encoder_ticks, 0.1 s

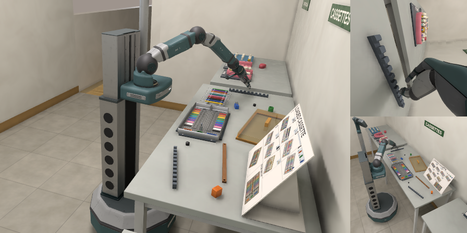R joints -54 58 69 1 -55, 530 622 57, 64 5 -76, -9 100 0, 9, tips 15 30 125, 15 64 125, 6 44 75. Torso joints 616. Base. Camera 765 -1370 656, -33 85 -41, 92 39 7
1430,2707,2829,2061,1427,9,15,30,125,15,64,125,6,44,75,616,0,0,2048

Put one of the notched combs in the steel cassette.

1430,2727,2825,2045,1427,9,15,30,125,15,64,125,6,43,75,616,0,0,2048
